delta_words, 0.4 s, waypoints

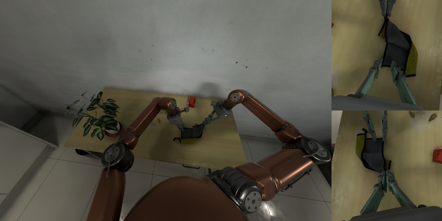R 285 679 407, -40 91 -7, -18 -1 98, 2. L 119 709 382, 40 91 -5, -12 -1 -99, 31. Camera 743, 0 80 60, 100 0 0

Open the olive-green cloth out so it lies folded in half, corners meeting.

R right 0 tipaway 0 close 2 L down 13 away 1 tipaway 0 close 10
